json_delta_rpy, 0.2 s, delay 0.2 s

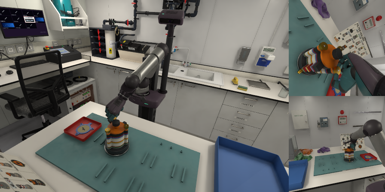R 588 75 164, 1 -34 -94, 100 3 0, 9, tips 17 29 106, 18 64 108, 6 44 72, -10 41 64, -21 39 57. Base. Camera 1087 473 661, -81 -35 -47, -43 90 6

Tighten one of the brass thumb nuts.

{"arm": {"position": {"x": -0.6, "y": 0.1, "z": 0.1}, "rotation": {"roll": 0.0, "pitch": -0.4, "yaw": -7.9}, "grip": 0.00, "thumb": {"thumb_x": 0.4, "thumb_y": 1.2, "thumb_z": -0.8}, "middle": {"middle_x": 0.0, "middle_y": 0.0, "middle_z": -1.7}, "ring": {"ring_x": 0.0, "ring_y": 0.0, "ring_z": -1.2}, "little": {"little_x": -0.3, "little_y": 0.5, "little_z": -1.2}}}
